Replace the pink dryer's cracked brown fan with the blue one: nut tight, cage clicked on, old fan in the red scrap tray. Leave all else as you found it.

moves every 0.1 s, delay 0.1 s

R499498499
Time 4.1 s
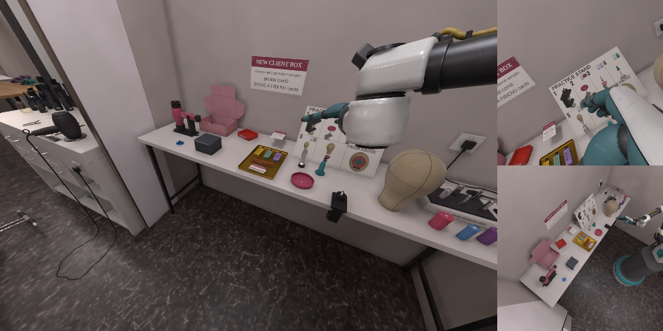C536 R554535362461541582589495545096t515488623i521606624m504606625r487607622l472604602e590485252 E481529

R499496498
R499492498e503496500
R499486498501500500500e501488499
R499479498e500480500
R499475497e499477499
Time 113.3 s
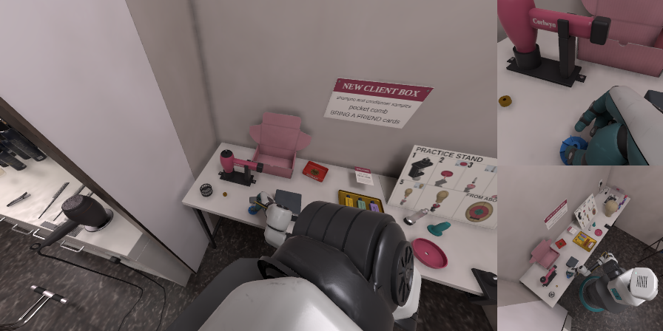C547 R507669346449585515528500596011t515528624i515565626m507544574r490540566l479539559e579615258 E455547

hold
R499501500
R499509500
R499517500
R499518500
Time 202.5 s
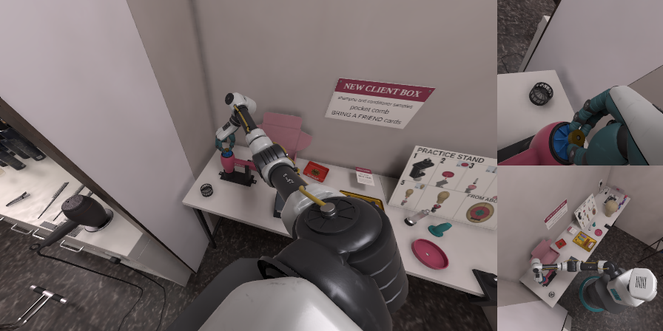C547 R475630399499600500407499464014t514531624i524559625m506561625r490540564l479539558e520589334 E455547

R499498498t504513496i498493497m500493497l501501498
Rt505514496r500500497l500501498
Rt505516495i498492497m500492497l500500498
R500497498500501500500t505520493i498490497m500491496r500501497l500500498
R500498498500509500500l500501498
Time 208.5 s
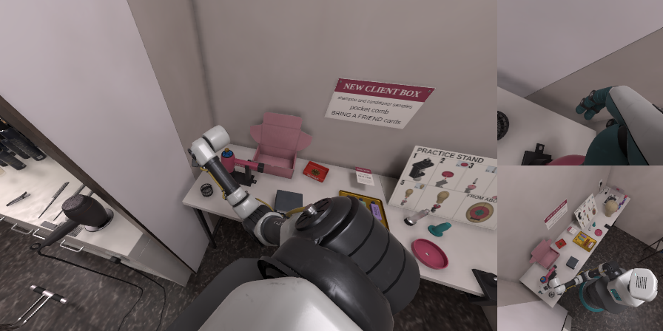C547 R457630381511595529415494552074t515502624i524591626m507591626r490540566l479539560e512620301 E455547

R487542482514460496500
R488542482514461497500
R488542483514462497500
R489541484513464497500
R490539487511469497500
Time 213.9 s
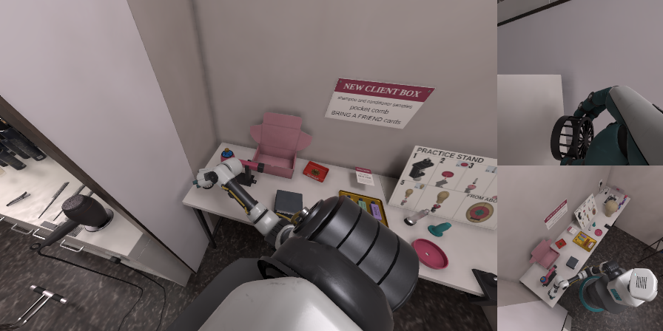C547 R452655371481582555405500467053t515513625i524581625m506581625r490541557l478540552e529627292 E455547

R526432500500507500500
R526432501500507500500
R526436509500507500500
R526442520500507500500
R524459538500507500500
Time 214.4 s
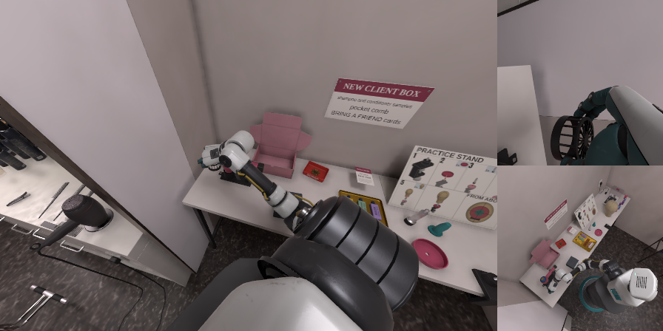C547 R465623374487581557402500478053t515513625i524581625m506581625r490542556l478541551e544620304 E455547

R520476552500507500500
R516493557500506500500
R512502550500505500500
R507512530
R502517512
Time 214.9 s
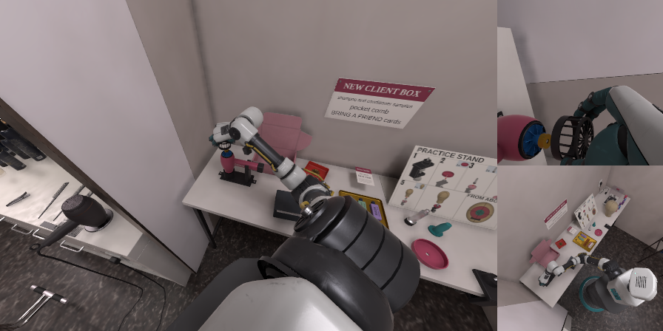C547 R474616397493582557401500488053t515513625i524581625m506581625r490542556l478541551e550606319 E455547

R500514500
hold
hold
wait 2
R499500499
R499502499
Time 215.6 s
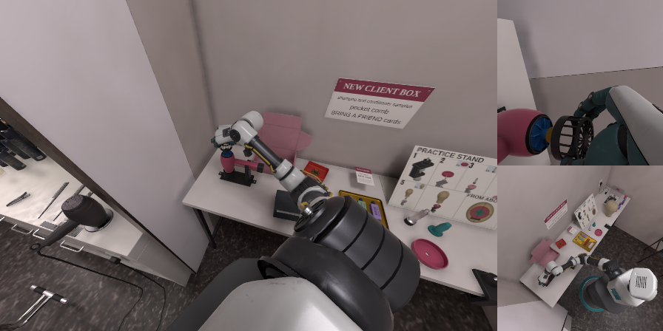C547 R474621398493582557401500488053t515513625i524581625m506581625r490542556l478541551e549607319 E455547

R500504499
R500505498
R500505498
R499505498
R499504499
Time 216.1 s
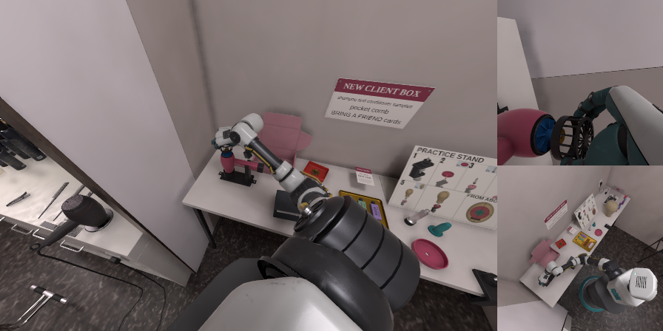C547 R474624398493582557401500488053t515513625i524581625m506581625r490542556l478541551e549608318 E455547

R500504499
R500505499
R500505498
R500505498
R500504499
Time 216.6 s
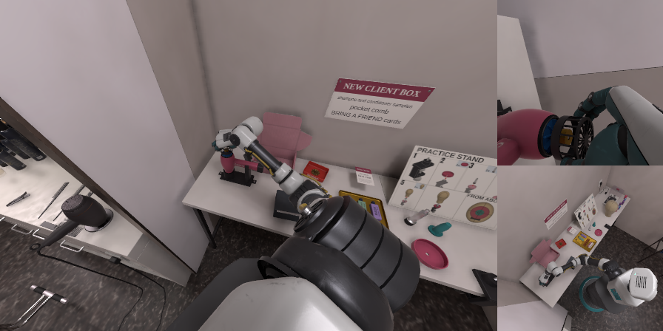C547 R474627398493582557401500488053t515513625i524581625m506581625r490542556l478541551e548609317 E455547

R500504499
R499502499
R499501498
R500501498
R500502498
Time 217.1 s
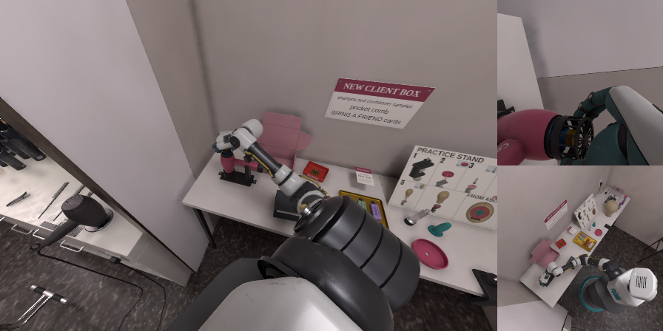C547 R474629398493582557401500488053t515513625i524581625m506581625r490542556l478541551e548610316 E455547

R500502499
R499502499
R499502499
R500502499
R500502499
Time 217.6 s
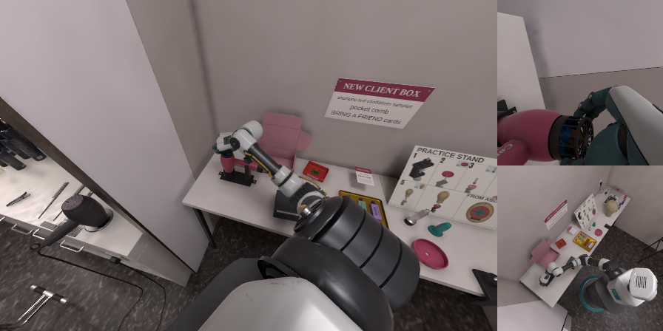C547 R474631398493582557401500488053t515513625i524580625m506581625r490542556l478541551e548611315 E455547

R500502499
hold
R500498499
hold
hold
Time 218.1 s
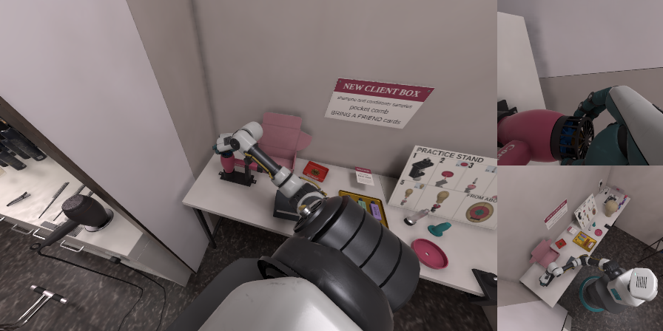C547 R475631398493582557401500488053t515513624i524580625m506581625r490542556l478541551e548611315 E455547

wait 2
R499499499
Rt503538490i498481497m500480495r500501500l500501500
R499501499t504541488i498480497m500478494
R500503499t504542487i498479496
R500505499
R500507499500500499500
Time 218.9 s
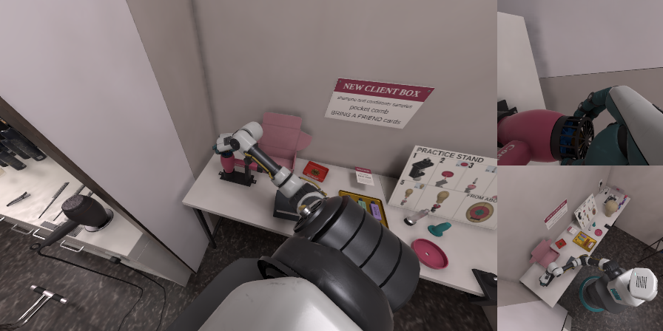C547 R474631398493581558401499488052t514513625i524580625m506581625r490543556l478542551e548611315 E455547

R500509500
R500511500
R500513500
R500515500t507542487
R500516501t506542487
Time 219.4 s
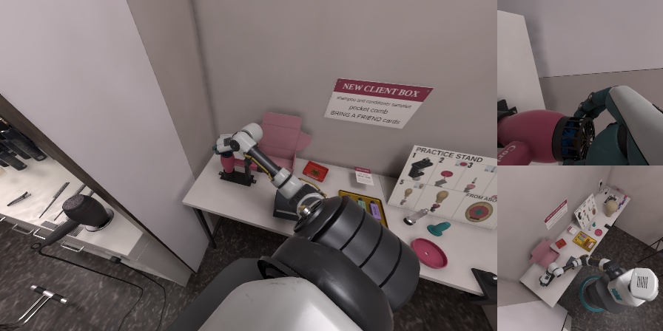C546 R474632399492580559401499488052t511513624i523579625m506581625r490543556l478542551e547611315 E455547

R501518501
R501519501
R501521501
R501522502
R498500502500500500500
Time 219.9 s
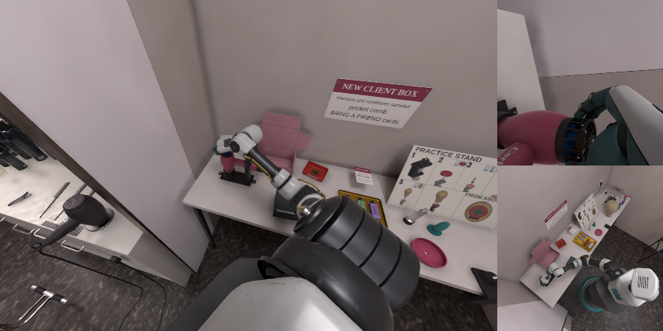C546 R474633400492580560401498489052t509512624i523578625m506580624r490543556l478542551e547612316 E455547

hold
hold
hold
hold
hold
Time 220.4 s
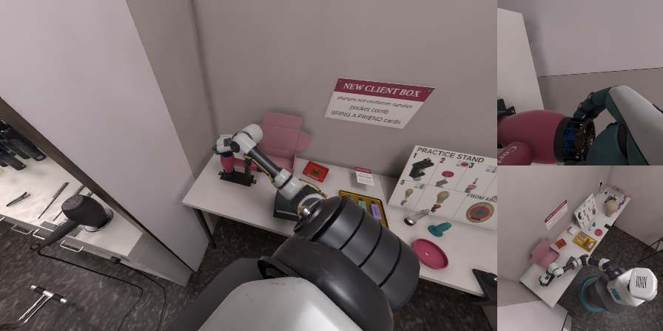C547 R474632399492580560401498489052t510512624i524579625m507580625r490543556l478542551e548612314 E455547

hold
hold
R499500500
R499498500
R499497500t506543487
R498495500
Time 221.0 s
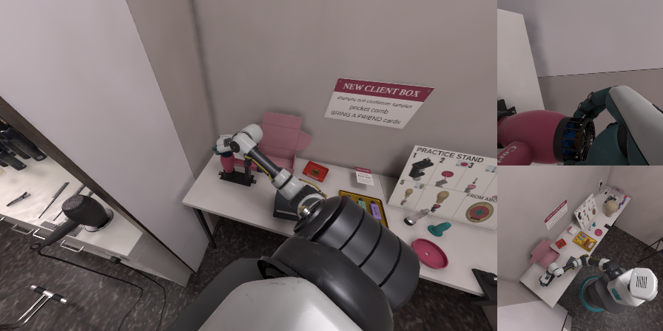C547 R474632398492580560401498489052t511512624i524579625m507580625r490543556l478542551e548612314 E455547

hold
hold
R499498498500500500500
hold
Rt504543488
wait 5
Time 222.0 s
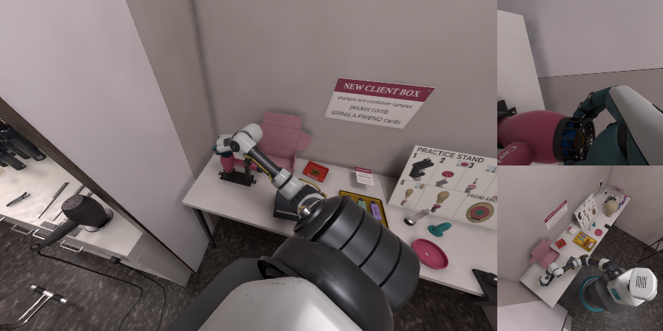C547 R474632398492580559401499489052t511513624i524579625m507580625r490543556l478542551e548612314 E455547

hold
R499497500t502533493i498485498m499484496
R499496500t501511499i499495500m500494499
Rt500499500i500501500m500501500
R499496500t500497500i500503500m500503500
Rt499496500i500505500m500505500
Rt501485499i500517500m500517500r500498504l501498503
Rt503486499i499515500m500513500r500499504l500499503
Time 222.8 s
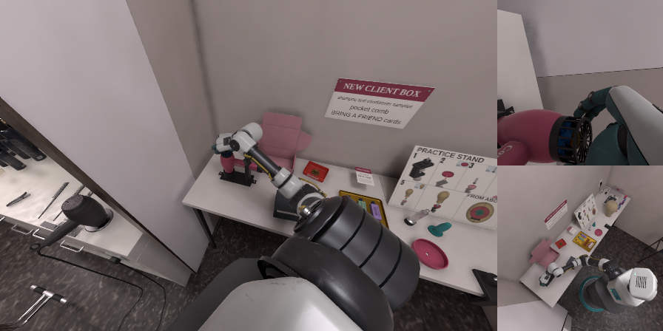C547 R474631399492580559401499489061t511508624i524583625m507584625r490543556l478542551e548611314 E455547

R500497498t503492500i499509500m499507500r500498507l501498506
R500488498t502500501
R499476497t501503501i500498500r500500504l500499502
R496465489i500499500r500500502l500500502
R493461478r500500502
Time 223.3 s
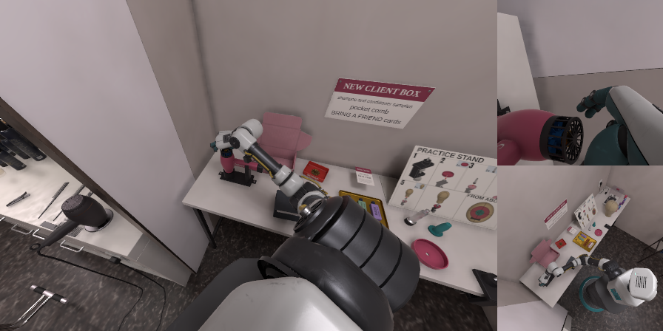C547 R474626398492580559401499489081t514498624i524594626m506594625r490541564l478539557e548610315 E455547

R489464464l501499502
R487470455r500500502l500500502
R485474450l500500501
R485474449l500500501
R484475451
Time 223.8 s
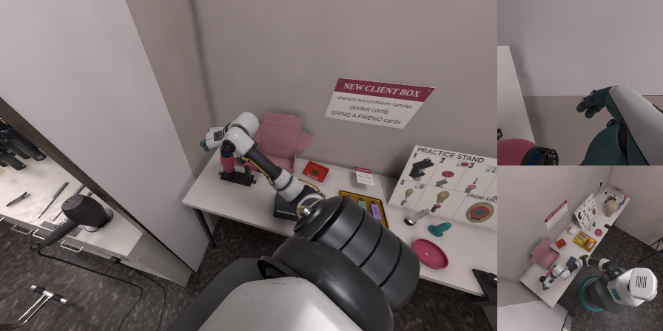C547 R468611380492580559401499489080t515499624i524594626m506594625r490541566l478539559e547612314 E455547

R485476454
R487480462500500500500
R490484470
R494490482
hold
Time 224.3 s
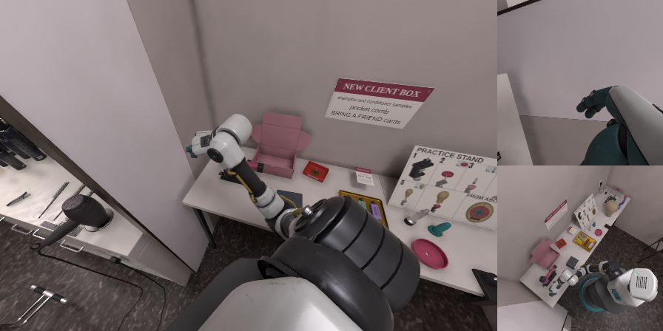C547 R463601361492580559401498489080t515499624i524594626m506594625r490541566l478539560e529621305 E455547

hold
hold
hold
hold
R498499498
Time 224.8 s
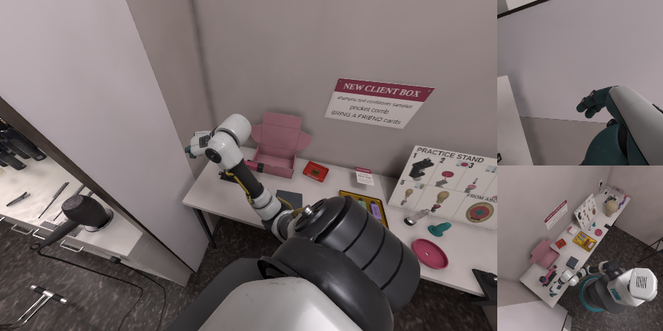C547 R463601360492580559401498489080t515499624i524594626m506594625r490541566l478539560e526621303 E455547

R498499498
R498499498
hold
hold
hold
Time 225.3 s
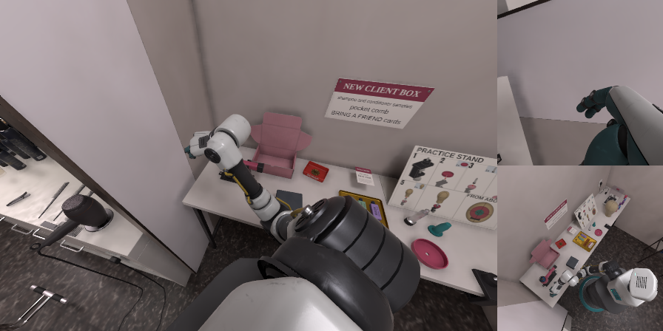C547 R462601360492580559401498489080t515499624i524594626m506594625r490541566l478539560e525622303 E455547

hold
hold
hold
hold
hold
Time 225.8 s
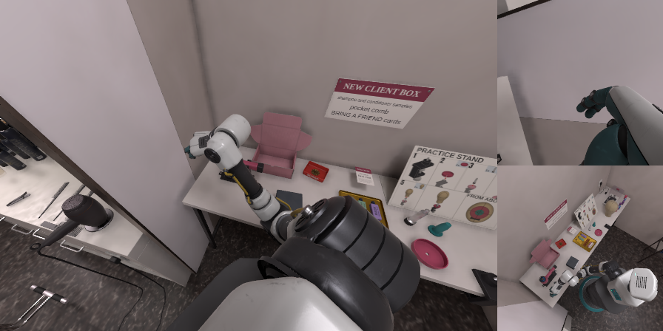C547 R462601360492580559401498489080t515499624i524594626m506594625r490541566l478539560e525622303 E455547

hold
hold
hold
hold
hold
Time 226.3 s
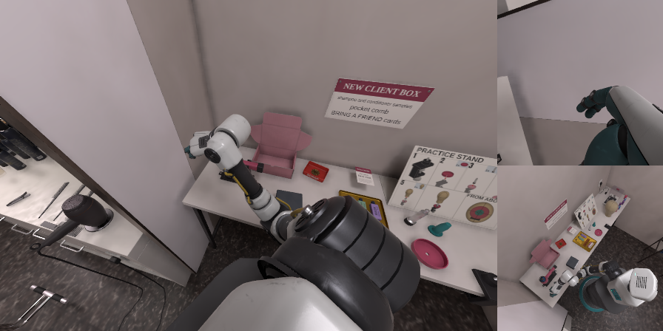C547 R462601360492580559401498489080t515499624i524594626m506594625r490541566l478539560e525622303 E455547

done
